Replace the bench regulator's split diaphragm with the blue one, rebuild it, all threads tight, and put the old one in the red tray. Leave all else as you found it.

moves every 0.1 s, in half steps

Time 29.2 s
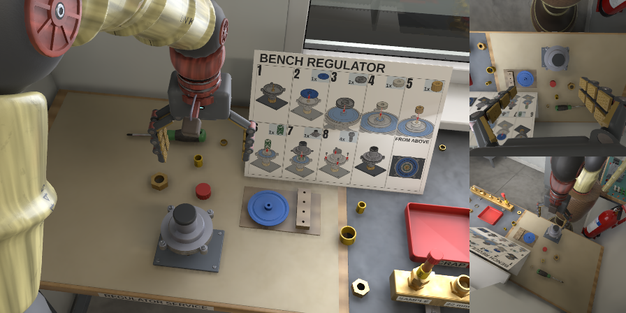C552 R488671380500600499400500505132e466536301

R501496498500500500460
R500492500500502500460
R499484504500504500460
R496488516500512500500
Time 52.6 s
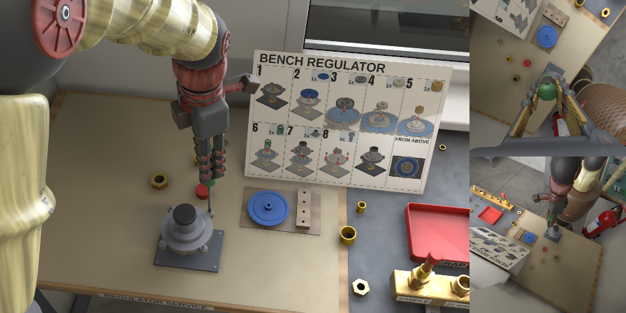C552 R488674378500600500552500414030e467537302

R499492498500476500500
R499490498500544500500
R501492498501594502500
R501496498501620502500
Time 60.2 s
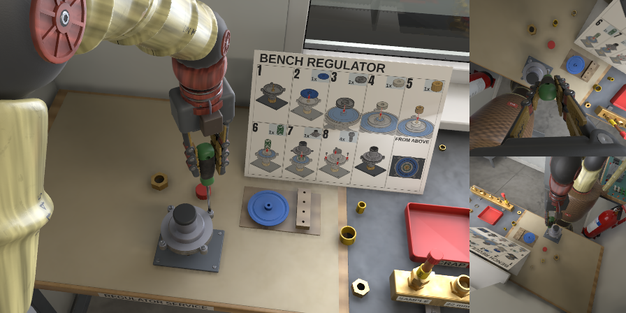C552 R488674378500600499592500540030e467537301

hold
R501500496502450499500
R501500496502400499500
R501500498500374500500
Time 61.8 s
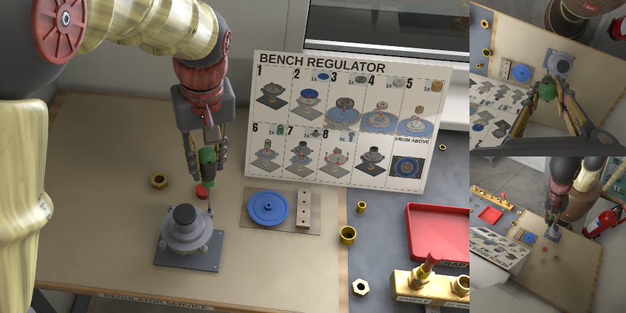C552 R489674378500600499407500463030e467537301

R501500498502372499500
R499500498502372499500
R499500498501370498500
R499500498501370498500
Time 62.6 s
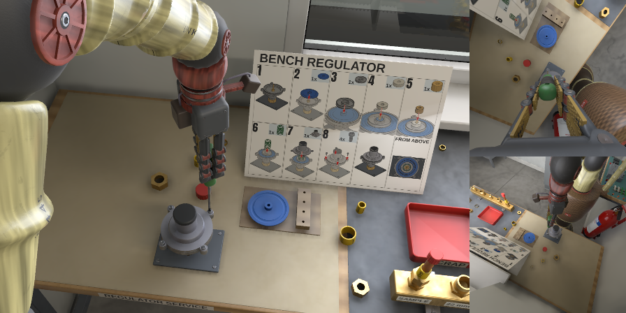C552 R488674378500600499551499414030e467537301

R499492498502474499500
R499490498500542500500
R501492498501594502500
R501496498501620502500
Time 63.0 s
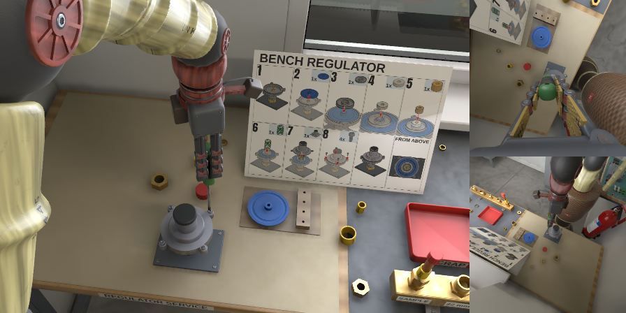C552 R488673378500600500516500401030e467537300

R501498498500626500500
R501496498500626500500
R501496498500626500500
R501496498501626502500
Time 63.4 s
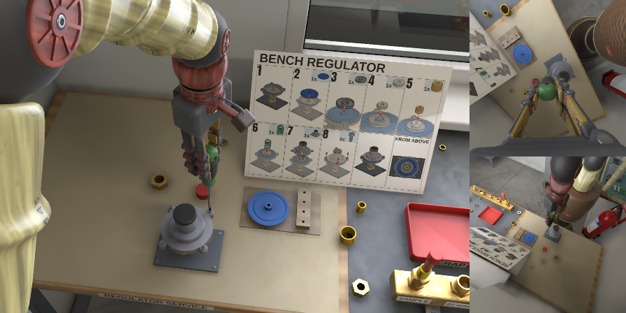C552 R488673378500600500433500425030e467537300

R501496498501626502500
R501496498500626500500
R501496498500626500500
R499496498500626500500
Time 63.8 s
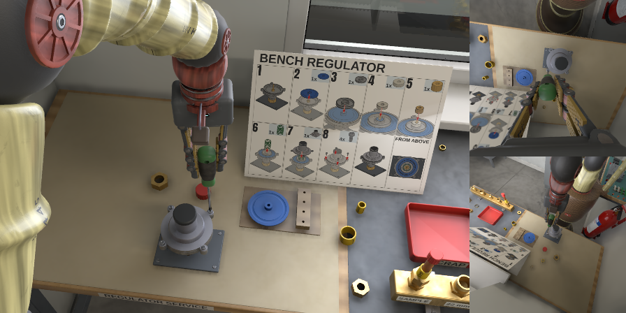C552 R489673378501600500400501505030e466537300

R499498498501626502500
R499498498501624502500
R501496496501626502500
R501496496500626500500
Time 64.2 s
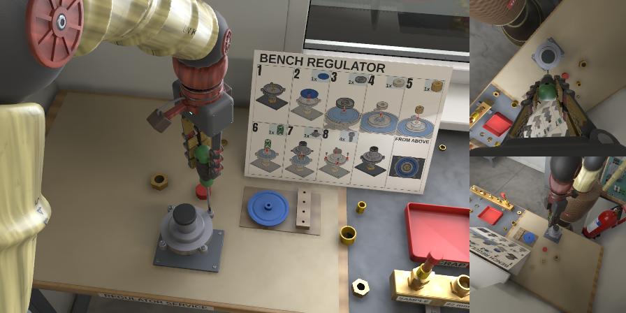C552 R489673378500600500441500581030e467537300

R501496496500626500500
R499500498501626502500
R499502498501626502500
R499502498501626502500
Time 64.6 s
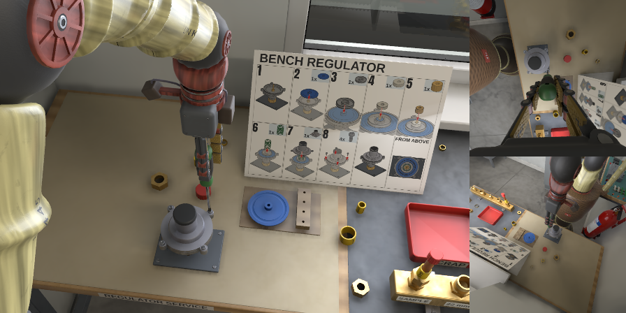C552 R489674378500600500526500597030e467537300

R499500498500626500500
R499502498500626500500
R499502498500616500500
R501502498500576500500
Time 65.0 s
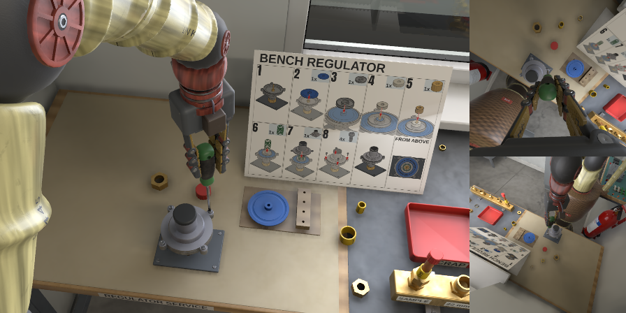C552 R488674378500600500589500546030e467537301

hold
R501500498500506500500
hold
hold
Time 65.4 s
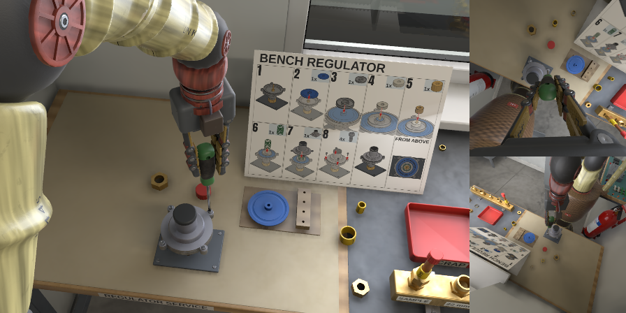C552 R488674378500600500592500539030e467537301

R499500496502450499500
R501500496502400499500
R501500498500374500500
R502500499500372500500
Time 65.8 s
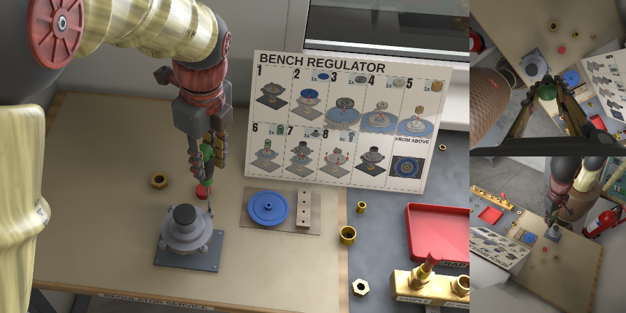C552 R488674378500600500549500587030e467537301

R501500498500372500500
R501500498502372499500
R501500498502370499500
R499500498499370498500
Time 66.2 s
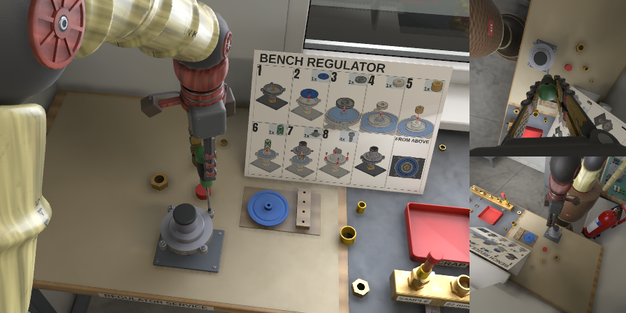C552 R489674378500600500462500593030e467537301

R499500498499372498500
R501500498500372500500
R501500498500372500500
R501500498500372500500
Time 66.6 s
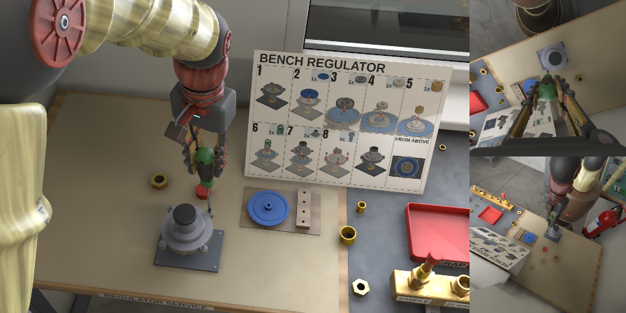C552 R489674378500600500404500529030e467537301

R499500498502370499500
R499500498502370499500
R499500498502372499500
R500500500500372500500
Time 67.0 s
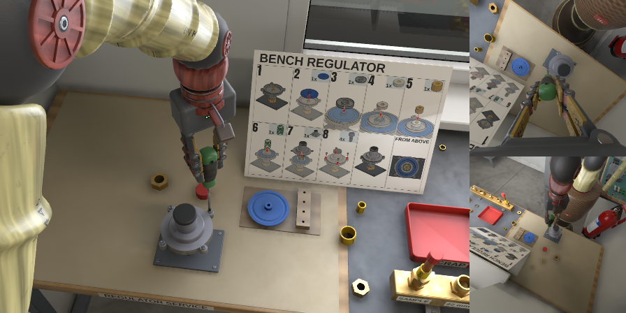C552 R489674378500600500417500444030e467537301

R500500500500372500500
R499500498502372499500
R499500496502372499500
R499500496502370499500
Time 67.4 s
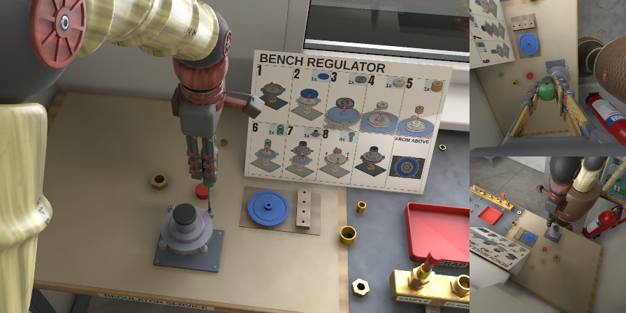C552 R488674378500600500491500400030e467537301

R499500498502370499500
R499498498500380500500
R499496498500422500500
R499492498502474499500
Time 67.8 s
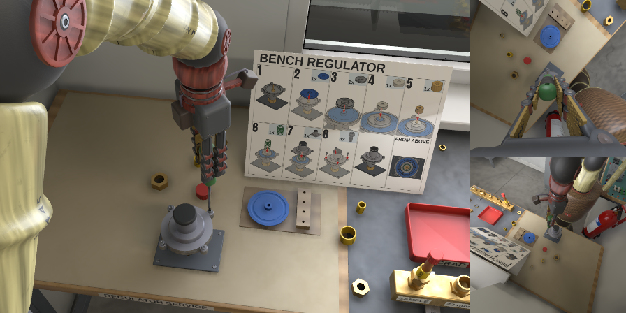C552 R488674378500600499556499417030e467538301

R499490496502542499500
R501492498502594501500
R501496498501620502500
R501498498499626502500
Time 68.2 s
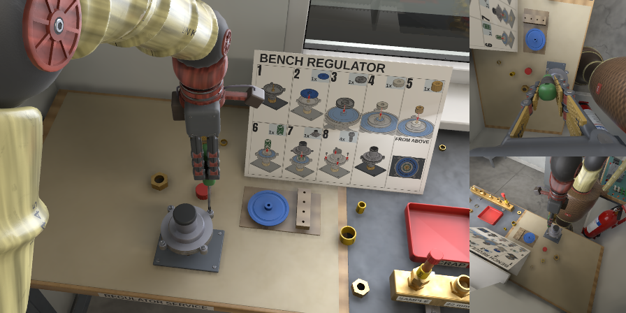C552 R488673378500600500494500400030e466537300

R502498499498626501500
R501496498500626500500
R501496498500626500500
R499496498500626500500
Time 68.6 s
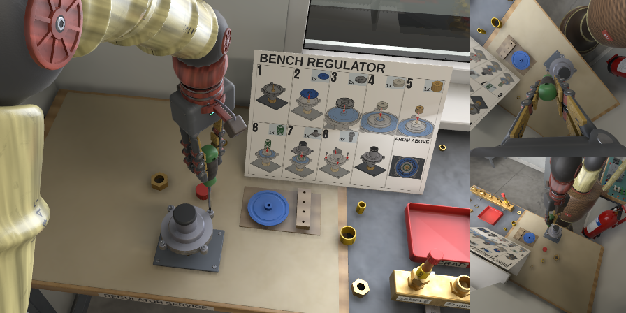C552 R489673378500600500418500442030e466537300

R499498498500626500500
R501496498501624502500
R501496498501626502500
R501496496501626502500
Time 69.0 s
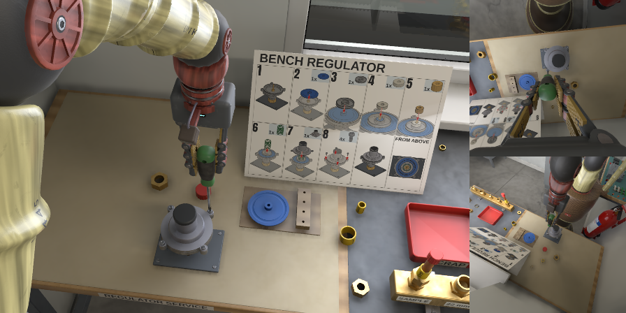C552 R489673378500600500404500527030e467537300

R501496496500626500500
R499496498500626500500
R499498498500626500500
R499498498501626502500
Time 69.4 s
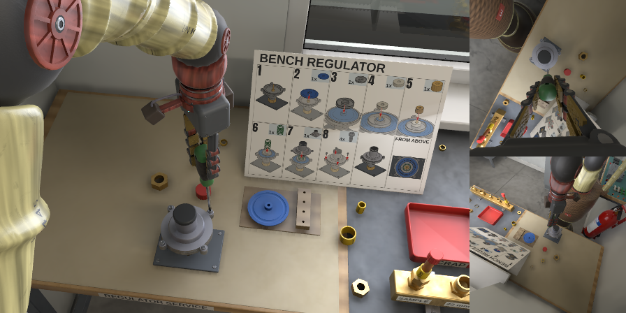C552 R488673378501600500460500592030e466537300

R501500496501626502500
R501500496501626502500
R499502498500626500500
R499500498500626500500
